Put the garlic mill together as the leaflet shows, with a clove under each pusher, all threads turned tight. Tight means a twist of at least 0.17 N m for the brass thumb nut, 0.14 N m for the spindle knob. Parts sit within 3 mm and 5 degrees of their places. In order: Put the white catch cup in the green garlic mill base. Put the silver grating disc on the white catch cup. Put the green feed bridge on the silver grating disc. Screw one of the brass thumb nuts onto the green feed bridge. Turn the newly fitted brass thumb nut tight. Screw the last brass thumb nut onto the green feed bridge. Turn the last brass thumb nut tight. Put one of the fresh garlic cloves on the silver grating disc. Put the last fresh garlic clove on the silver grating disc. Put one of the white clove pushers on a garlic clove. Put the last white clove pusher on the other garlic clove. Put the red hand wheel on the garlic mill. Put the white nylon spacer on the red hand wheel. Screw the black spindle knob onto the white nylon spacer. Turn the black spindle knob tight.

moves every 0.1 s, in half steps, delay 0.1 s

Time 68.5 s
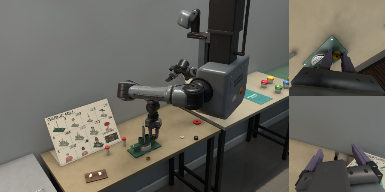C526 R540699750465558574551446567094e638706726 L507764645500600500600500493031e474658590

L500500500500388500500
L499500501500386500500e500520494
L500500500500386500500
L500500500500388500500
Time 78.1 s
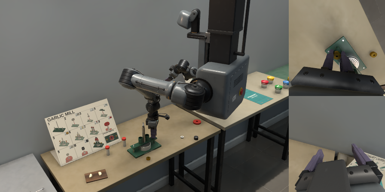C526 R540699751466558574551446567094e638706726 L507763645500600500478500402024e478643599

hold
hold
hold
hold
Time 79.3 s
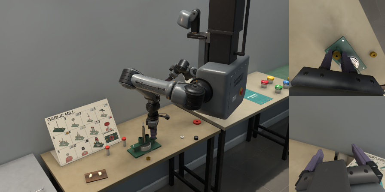C526 R540699750466558574551446567094e638706726 L507763645500600500479500402031e478643599

L502506496500420500500
L500504497500400500500
L500500500500390500500
L500500500500388500500
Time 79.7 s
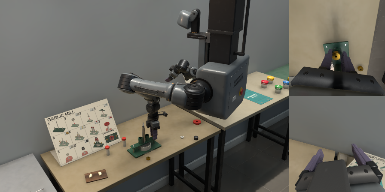C526 R540699750466558574551446567094e638706726 L507764645500600500542500409031e476648596

L500500500500388500500
L500500500500388500500e495524488
L500500500500388500500
L501500501500386500500
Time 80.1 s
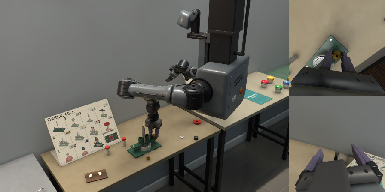C526 R540700750466558574551446567094e638707726 L507764645500600500596500473031e474654592

L500500500500386500500
L500502500500386500500
L500502500500388500500e500520494
L500500500499388501500
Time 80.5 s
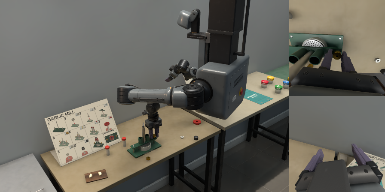C526 R540699750465558574551446567094e638707726 L507764645500600500582499557031e474661588

L500498500500388500500
L500500500500386500500e499520490
L500500500500408500500e501496504
L501500501500454500500
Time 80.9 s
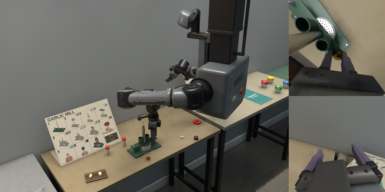C526 R540700750466558574551446567094e638706726 L507764645500600500512500599031e474665587

hold
hold
L500500500500500500469
hold
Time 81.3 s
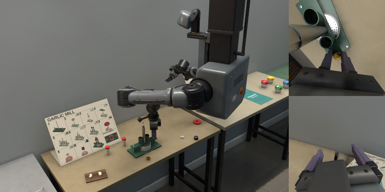C526 R540700750466558574551446567094e638706726 L507764645500600500501500600031e474664587

hold
hold
hold
hold
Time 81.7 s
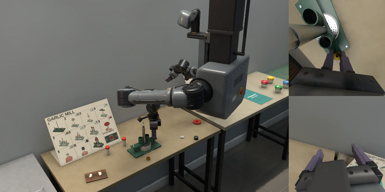C526 R540699751466558574551446567094e638706726 L507764645500600500500500600023e474664587

L499500496500506500500
L499500496499534501500
L499498499499566501500
L499498499499590501500e501470513
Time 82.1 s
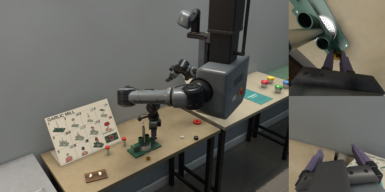C526 R540699751466558574551446567094e638706726 L507764645500600500518500598023e474664588

L499498499500606500500
L499498499497612500500
L499498499499614501500
L499498499500614500500
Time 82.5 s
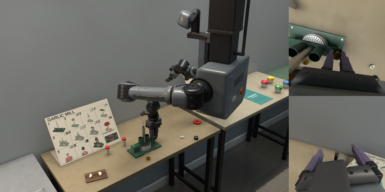C526 R540699750466558574551446567094e638706726 L507764645500600499584500555023e474658591

L500498500500612500500e503468516
L500498500500612500500
L500498500500614500500
L500498500500614500500
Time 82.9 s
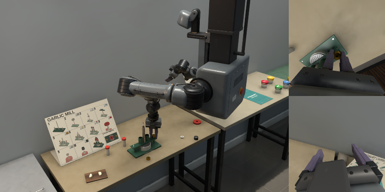C526 R540699750466558574551446567094e638706726 L507764645500600500596500472022e475652594

L500498500500614500500e504484507
L501498499500612500500
L501498499500614500500e501496501
L501498499500614500500e501498501
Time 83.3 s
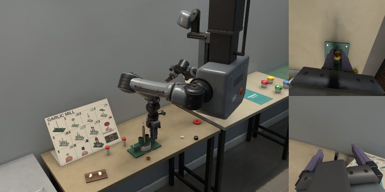C526 R540699751466558574551446567094e638707726 L507764645500600500530500405022e476648596

L501498499500608500500
L501498499500570500500
L503498497500526500500
hold
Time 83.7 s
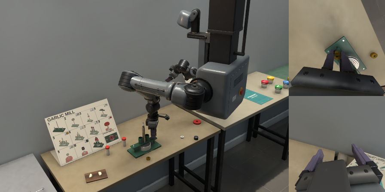C526 R540699751465558574551446567094e638706726 L507764645500600500478500402022e477646597

hold
L501500499
hold
hold
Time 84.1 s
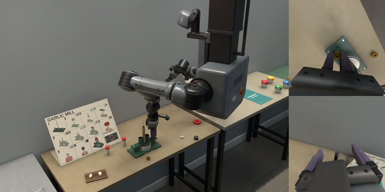C526 R540699751466558574551446567094e638706726 L507764645500600501477500403022e477646597

hold
L500500500500500500500
hold
hold
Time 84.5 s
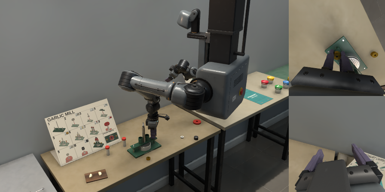C526 R540699750466558574551446567094e638706726 L507764645500600501477500403022e477646597

hold
L500500500500500500510
L500500500500500500509
hold
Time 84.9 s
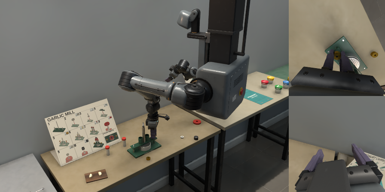C526 R540699750466558574551446567094e638706726 L507764645500600500477500403022e477646597

hold
hold
hold
L501500499500494500500
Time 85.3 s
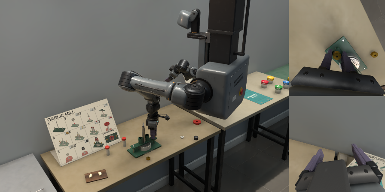C526 R540699750466558574551446567094e638706726 L507764645500600501477500403031e477646597

L503498497499462499500
L503496497497428500500
L502498496499406501500
L501500499500394500500
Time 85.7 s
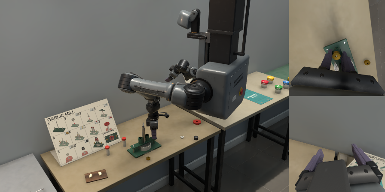C526 R540699750466558574551446567094e638706726 L507763645500600499515499401031e476648596

L500500500500388500500
L500500500500388500500
L500500500500388500500e496522490
L500500500499388501500
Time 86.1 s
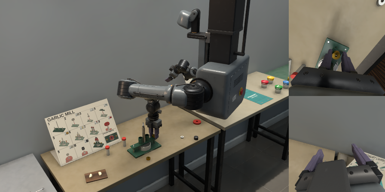C526 R540699750465558574551446567094e638706726 L507763645501600500584499446031e474654592

L499500501500386503500
L500500500501386501500
L500500500500386500500
L500500500500388500500
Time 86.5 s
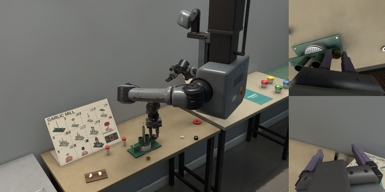C526 R540700750466558574551446567094e638706726 L507763645500600500596500530031e474660589

L500500500500388500500e500524492
L501500499500386500500e501504501
L500500500499386501500e501498504
L500500500499396501500
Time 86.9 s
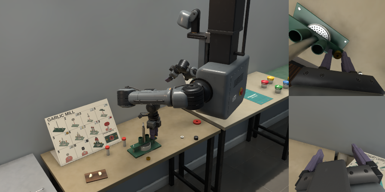C526 R540700750466558574551446567094e638707726 L507763645500600500539500592031e474664587

L500500500500436500500
L500500500500478500500
L500500500
hold
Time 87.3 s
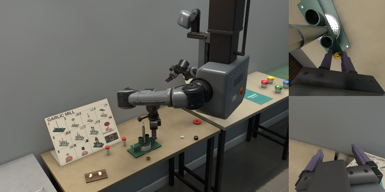C526 R540700750466558574551446567094e638706726 L507763645500600499500501600031e474666587

L500500500500500500469
hold
hold
hold
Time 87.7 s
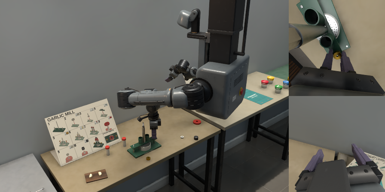C526 R540699751466558574551446567094e638706726 L507763645500600500500500600024e474666587

L500500497500506500500
L499502499500536500500e500486506
L499502499501570501500
L499502499501594501500
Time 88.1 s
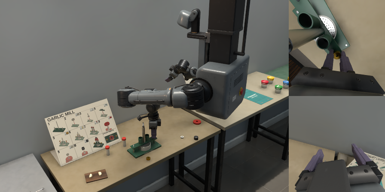C526 R540699750466558574551446567094e638706726 L507763645500600500519500598023e474665587

L500502500500608500500
L500502500500612500500
L500502500500612500500e503470516
L500502500500614500500
